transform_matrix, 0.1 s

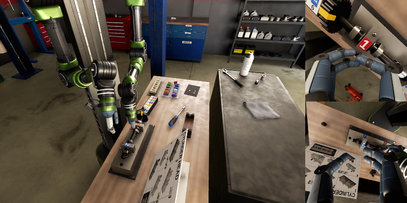R 448 -221 1109, 0 0 -100, -82 57 0, 35, tips 0 -27 146, 12 25 147, -12 25 147. L 332 -59 922, -24 12 -96, 86 -43 -27, 0, tips 0 8 128, 12 -9 132, -12 3 126. Base. Camera 907 -401 1599, -59 52 -62, 68 73 -2
right matrix: -0.573 -0.820 -0.001 0.448 -0.820 0.573 0.003 -0.221 -0.002 0.002 -1.000 1.109; gripper: 0.035; thumb: 0.000 -0.027 0.146; index: 0.012 0.025 0.147; middle: -0.012 0.025 0.147
left matrix: 0.445 0.863 -0.239 0.332 0.896 -0.428 0.121 -0.059 0.003 -0.268 -0.963 0.922; gripper: 0.000; thumb: 0.000 0.008 0.128; index: 0.012 -0.009 0.132; middle: -0.012 0.003 0.126
base: 0.000 0.000 0.000

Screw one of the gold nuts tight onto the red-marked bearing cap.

right matrix: -0.573 -0.820 0.000 0.448 -0.820 0.573 0.003 -0.221 -0.002 0.002 -1.000 1.109
left matrix: 0.445 0.863 -0.242 0.330 0.896 -0.428 0.122 -0.058 0.002 -0.271 -0.963 0.923; thumb: 0.000 0.006 0.127; index: 0.012 -0.006 0.131
